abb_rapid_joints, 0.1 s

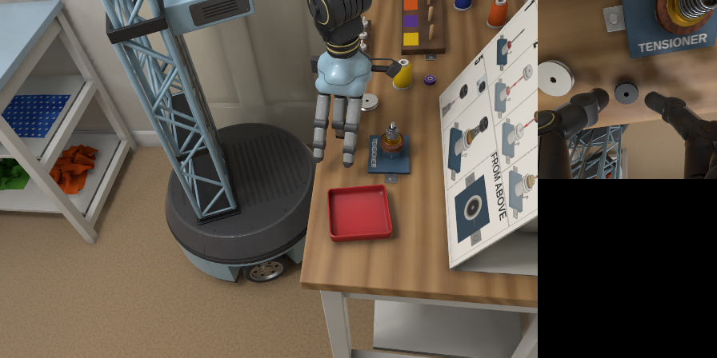R joints 60 30 -5 125 7 24 53, 283 -476 41, 1 -2 -100, -57 -82 1, 41, tips 0 -34 175, 30 112 166, 0 31 177, -30 112 167. Torso joints 523. Camera 74 -1185 767, 1 65 -76, 96 -22 -17
MoveAbsJ [60.2,29.6,-5.5,125.2,6.8,24.3,53.5], vmax, fine, tool0;
g_MoveTo 41.3;
Set_thumb [0.0,-33.7,175.3];
Set_index [30.3,112.2,166.5];
Set_middle [0.0,30.8,177.5];
Set_ring [-30.3,112.2,167.0];
Set_torso [523.0];

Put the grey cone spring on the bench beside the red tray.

MoveAbsJ [57.6,25.9,-7.5,129.1,8.7,14.9,57.7], vmax, fine, tool0;
g_MoveTo 41.7;
Set_thumb [0.0,-33.6,175.3];
Set_index [30.3,123.1,158.1];
Set_middle [0.0,31.6,178.5];
Set_ring [-30.3,123.1,158.1];
